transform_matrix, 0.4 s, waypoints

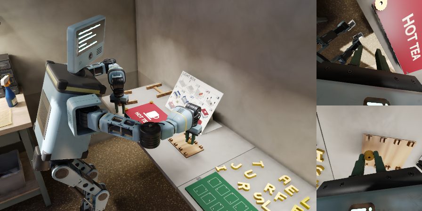R 541 -461 955, 0 0 -100, -36 93 0, 25. L 311 -9 988, 0 -1 -100, 71 -71 0, 34. Base. Camera -192 -1281 1842, 46 73 -51, 85 -53 1
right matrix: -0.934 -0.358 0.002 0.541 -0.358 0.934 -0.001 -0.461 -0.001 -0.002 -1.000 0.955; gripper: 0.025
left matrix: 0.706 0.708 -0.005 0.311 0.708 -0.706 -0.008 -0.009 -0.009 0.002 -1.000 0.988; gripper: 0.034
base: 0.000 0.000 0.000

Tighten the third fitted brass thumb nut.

right matrix: -0.711 -0.703 0.004 0.487 -0.700 0.708 0.091 -0.379 -0.067 0.062 -0.996 0.973; gripper: 0.000
left matrix: 0.706 0.708 -0.005 0.311 0.708 -0.706 -0.010 -0.009 -0.010 0.003 -1.000 0.988
